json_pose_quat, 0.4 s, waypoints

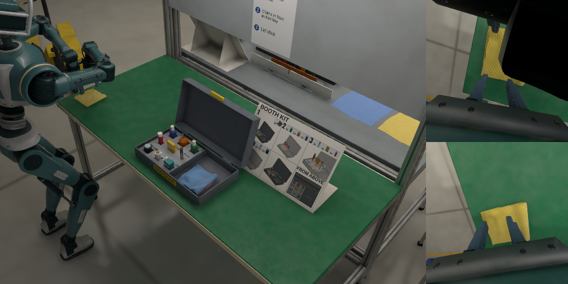R 420 115 867, -6 4 -100, 10 -99 -5, 40. L 323 105 866, 5 5 -100, 12 -99 -4, 40. Base. Camera -415 -1730 2094, 52 56 -65, 74 -68 1
{"right": {"position": [0.420, 0.115, 0.867], "rotation": [0.021, -0.998, -0.051, 0.027], "gripper": 0.040}, "left": {"position": [0.323, 0.105, 0.866], "rotation": [0.022, -0.998, -0.059, -0.027], "gripper": 0.040}, "base": [0.000, 0.000, 0.000]}

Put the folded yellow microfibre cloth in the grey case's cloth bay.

{"right": {"position": [0.425, 0.056, 0.843], "rotation": [0.032, -0.997, -0.061, 0.031], "gripper": 0.044}, "left": {"position": [0.327, 0.044, 0.841], "rotation": [0.032, -0.996, -0.069, -0.043], "gripper": 0.044}}
